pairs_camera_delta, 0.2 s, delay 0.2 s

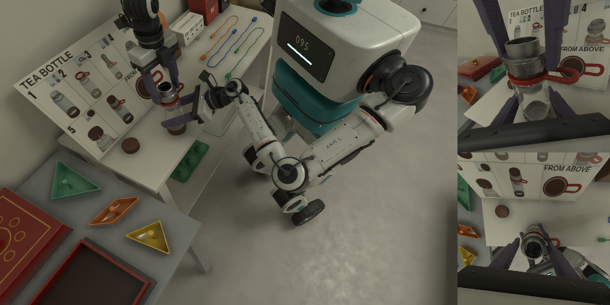R -190 -185 767, 1 55 84, 58 -68 44, 74. L -207 -126 857, -89 23 39, 2 -84 55, 67. Base. Camera 718, -1 -54 -84

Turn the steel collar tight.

R: position x=+0 y=+1 z=-1 rotation rx=-0.2 ry=-28.3 rz=-43.6 | L: position x=+0 y=+0 z=+1 rotation rx=-0.1 ry=+0.2 rz=-0.2 grip=-15 | base forward=+0 left=+0 turn_left=+0.0
